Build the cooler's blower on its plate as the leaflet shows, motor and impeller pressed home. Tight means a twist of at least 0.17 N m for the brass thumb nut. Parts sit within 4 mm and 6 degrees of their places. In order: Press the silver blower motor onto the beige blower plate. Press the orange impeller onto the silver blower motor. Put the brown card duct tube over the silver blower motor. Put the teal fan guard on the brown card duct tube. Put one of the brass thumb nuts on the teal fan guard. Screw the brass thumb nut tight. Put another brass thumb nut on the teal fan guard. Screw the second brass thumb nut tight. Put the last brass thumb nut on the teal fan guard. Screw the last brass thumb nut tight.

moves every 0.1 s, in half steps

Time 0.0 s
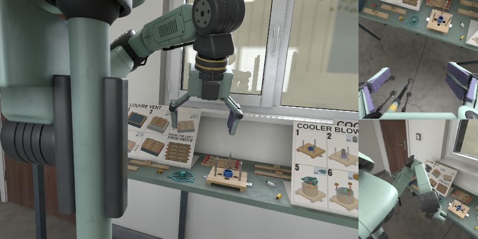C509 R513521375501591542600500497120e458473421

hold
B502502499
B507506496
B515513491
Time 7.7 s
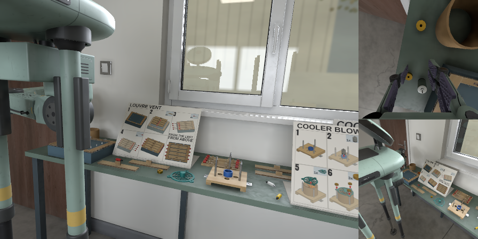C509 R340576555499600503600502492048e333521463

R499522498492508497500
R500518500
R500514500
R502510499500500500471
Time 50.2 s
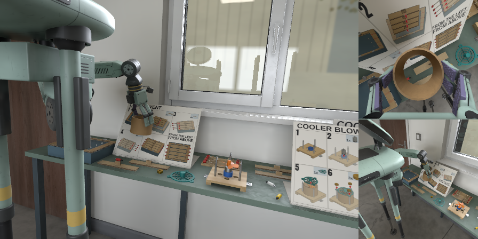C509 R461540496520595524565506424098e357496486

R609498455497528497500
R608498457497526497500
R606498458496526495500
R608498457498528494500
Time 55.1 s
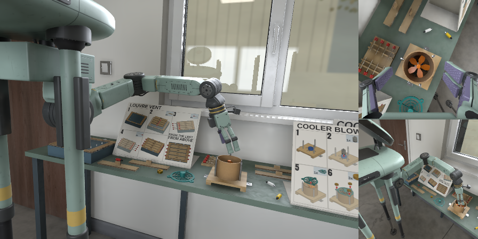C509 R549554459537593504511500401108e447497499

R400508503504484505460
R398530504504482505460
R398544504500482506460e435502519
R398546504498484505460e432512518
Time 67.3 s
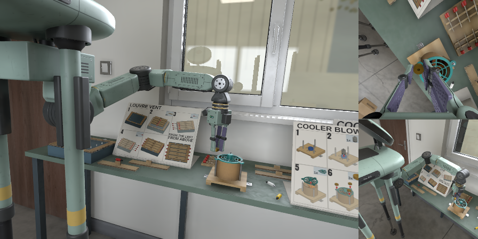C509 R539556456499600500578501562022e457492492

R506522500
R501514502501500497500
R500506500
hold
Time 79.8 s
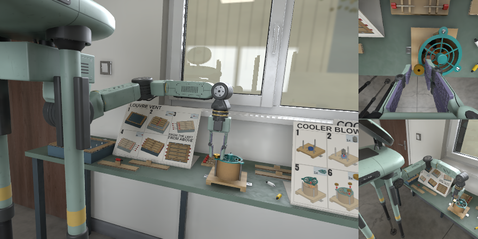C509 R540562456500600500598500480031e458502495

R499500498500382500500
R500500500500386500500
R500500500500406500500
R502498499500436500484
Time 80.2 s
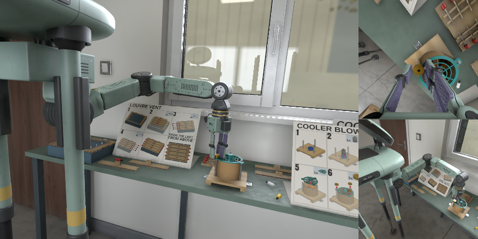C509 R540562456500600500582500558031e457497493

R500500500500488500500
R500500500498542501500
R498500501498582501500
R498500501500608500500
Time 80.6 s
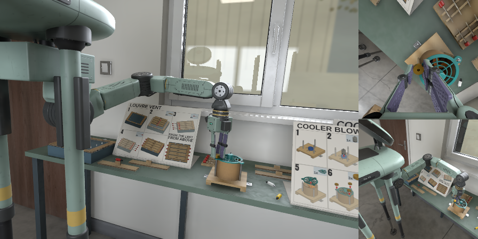C509 R540562456500600499592500539023e457498494

R498500501502616499500
R498500501500622500500
R498500501500620500490
R499500503500618500500e502528506
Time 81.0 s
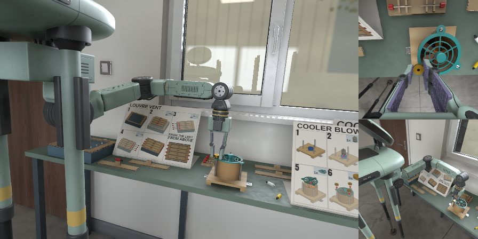C509 R540562456500600500589500454022e458503495

R499500503500620500500
R499500503500618500500
R499500503500620500500
R498500501500618500500
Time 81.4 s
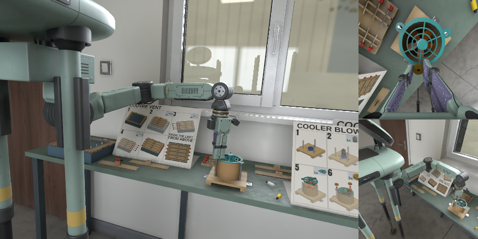C509 R540562456500600500530500405022e458507495

R500500500500616500500
R500500500500620500500
R500500500500620500500
R500500500500620500500
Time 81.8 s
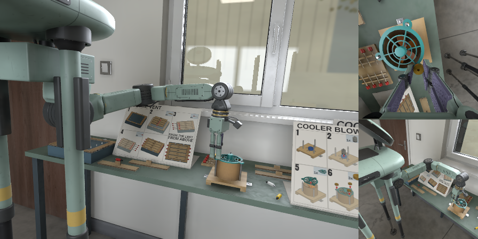C509 R540562456500600500445500416022e459510496

R498500501500620500500
R498500501500620500500
R500500500500618500500
R500500500500618500500e503518501
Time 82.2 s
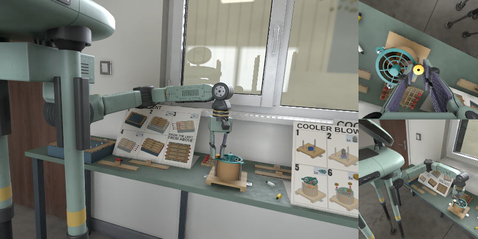C509 R540562456500600500400500503022e460512496

R498500501500616500500
R498500501500618500500
R498500501500618500500
R498500501500618500500
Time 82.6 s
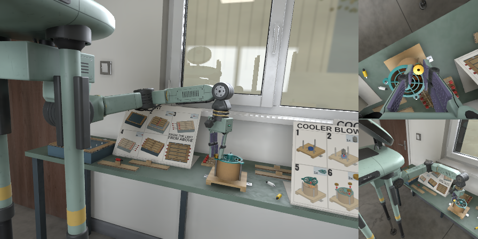C509 R540562456500600500430500572022e460515496

R498500501500620500500
R498500501500616500500
R498500501500596500500
R498500501500568500500
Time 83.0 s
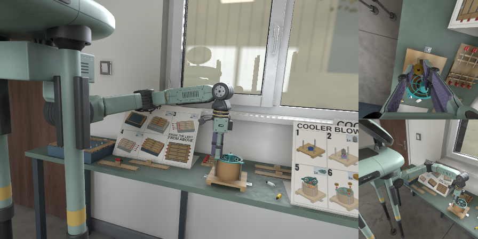C509 R540562456500600500516500599022e460516496

R498500501500538500500
hold
hold
R498500501500474500510e500504500
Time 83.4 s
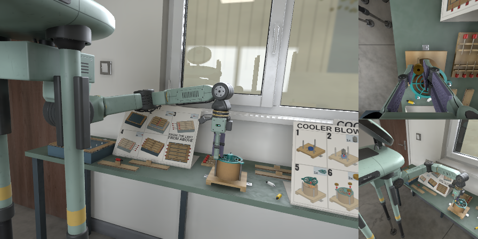C509 R540562456500600500533500594022e460516496

R498500501500444500509
R500500500500414500500
R502500499500392500500
R502500499500384500500
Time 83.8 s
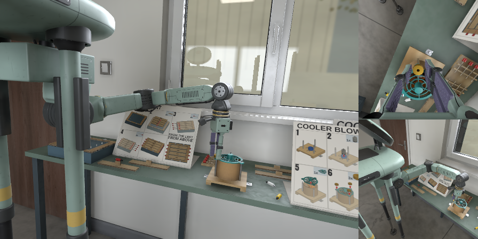C509 R540562456500600500475500597031e460515496

R501500502500380500500e500496500
R501500502500382500500
R500500500500380500500
R500500500500382500500
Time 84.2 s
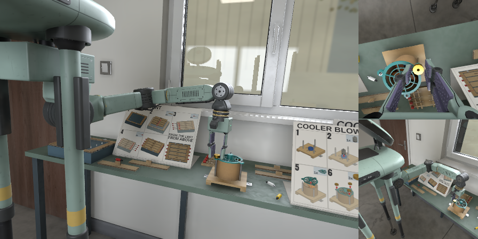C509 R540562456500600500408500539031e460514496

R500500500500384500500
R501500502500384500500e496496501
R499500503500380500500
R498500501500380500500
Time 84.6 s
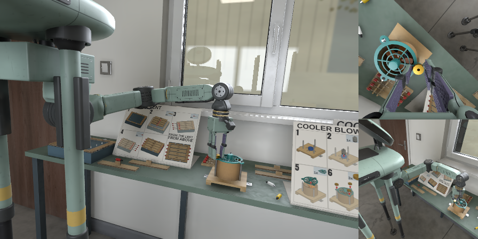C509 R540562456500600499411500453031e459512496

R500498500500382500500
R500500500500382500500
R498500501500382500500
R498500501500384500500
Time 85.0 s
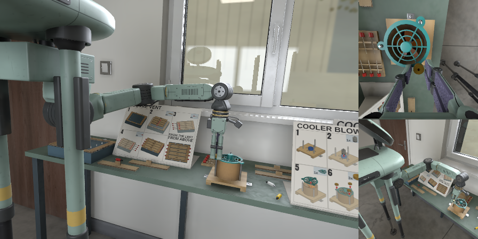C509 R540562457500600500480500402031e458509496

R500500500500380500500e499488498
R499500498501382502500
R499500498500384500500
R500500500500380500500
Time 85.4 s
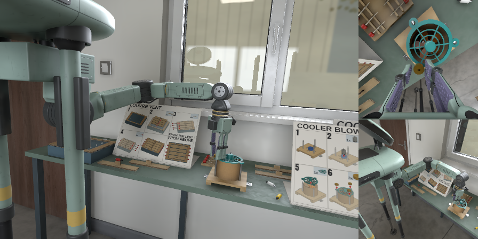C509 R540562456500600500564500423031e458505495

R500500500500382500500
R499498498500380500500e500484496
R499500498500380500500
R500500500500382500500
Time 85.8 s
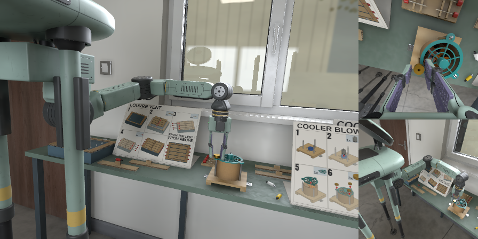C509 R540562456500600500600500502031e458501494

R500500500500386500500
R500500500500404500500
R499500498500436500484
R500500500500488500500
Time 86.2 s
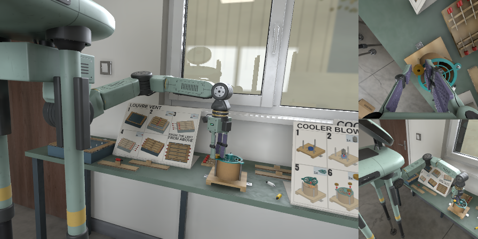C509 R540562456500600500575500566030e457497493

R500500500500542500500
R500500500498582501500e503526507
R497500499498608501500
R497500499500620500500
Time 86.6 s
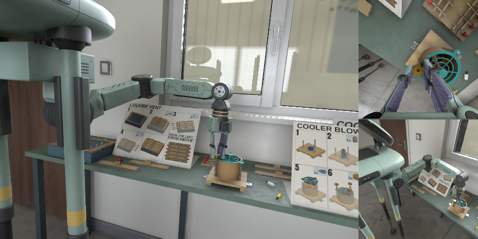C509 R540562457500600500598500520023e458501494

R497500499500620500500
R497500499500620500490
R497500499500620500500
R497500499501624502500
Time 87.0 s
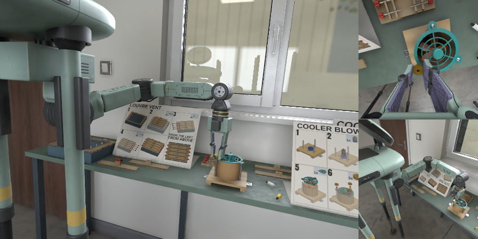C509 R540562456501600500577500437022e458505495

R496500501501624502500
R496500501501620502500
R496500501501618502500e501524504
R496500501501622502500
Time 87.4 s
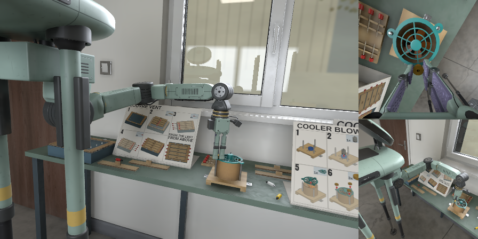C509 R540562456500600500498500400022e459509496

R496500501501620502500
R497500503501622502500
R499500503500618500500
R499500503500620500500
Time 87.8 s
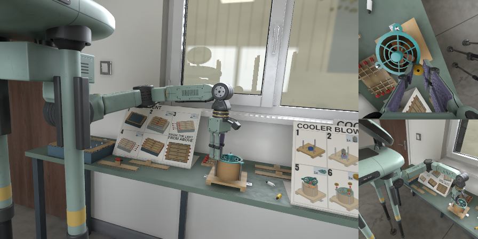C509 R540562456500600499421500438022e459512496

R499500503500622500500
R499500503500620500500
R499500503500620500500
R499500503500620500500
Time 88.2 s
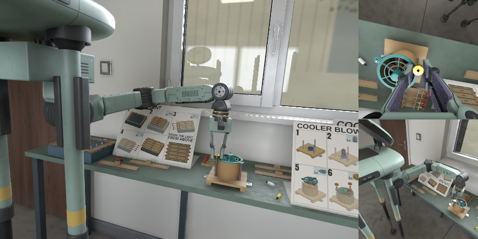C509 R540562456500600499403500524022e460513496

R501500502500618500500
R501500502500620500500e504514499
R501500502500618500500
R500500500499618498500
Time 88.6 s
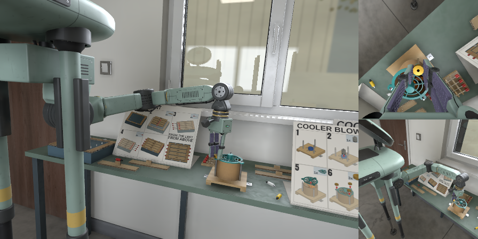C509 R540562456499600500458500591022e460516496

R500500500499616498500
R500500500500594500500
R500500500500570500500
R500500500500540500500
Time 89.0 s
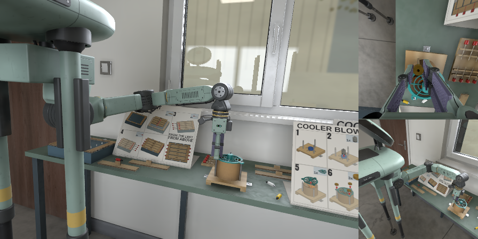C509 R540562456500600500527500596022e460517496

hold
hold
hold
R499500498500474500510
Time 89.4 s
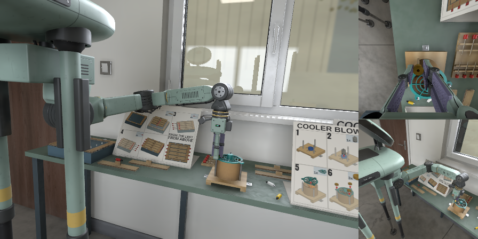C509 R540562456500600500533500594022e460517496

R501500497500444500509
R502500499500414500500
R501500502500394500500e502498499
R501498502500382500500
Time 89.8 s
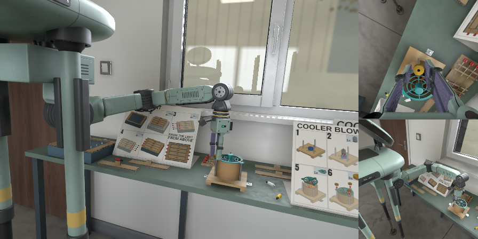C509 R540563456500600500474500597031e460516496

R500500500500380500500
R500500500500384500500
R501500502500384500500e500494500
R501500502500382500500
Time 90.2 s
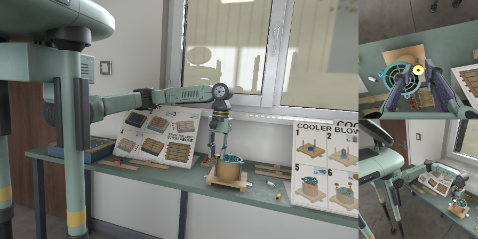C509 R540562456500600500408500540031e460514496

R500500500500382500500
R498500501500382500500
R499500503500380500500
R501500502500382500500e498496501
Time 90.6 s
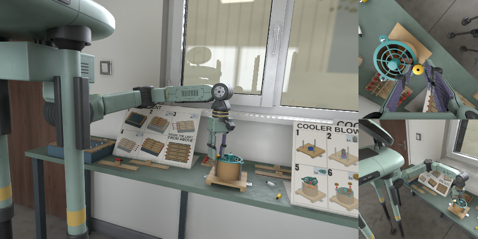C509 R540562456500600500412500453031e459512496

R500500500500384500500
R500500500500380500500
R498500501500380500500
R498500501500380500500
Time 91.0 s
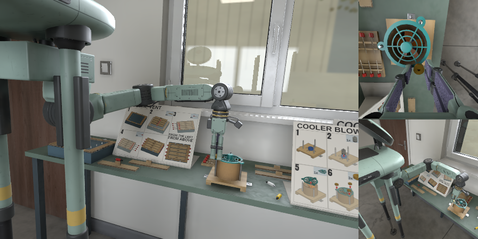C509 R540563457500600500480500402031e459510496

R500500500500382500500
R499500498500382500500
R499500498500382500500
R499498498500382500500
